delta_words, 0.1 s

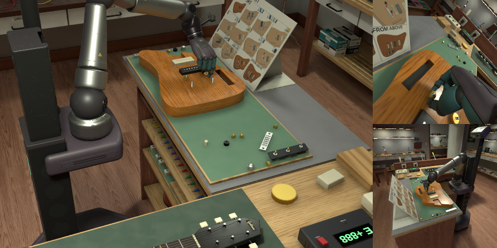R 99 902 1603, 1 100 0, 60 -1 -80, 8, tips 15 31 124, 15 61 125, 7 45 63, -10 43 56, -22 42 51. Base. Camera 1831, 1 58 81, 100 -2 0

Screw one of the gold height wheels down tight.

R away 2 tipnear 1 cw 30 close 8t501507498i501492497m500500500r500500500l501500500
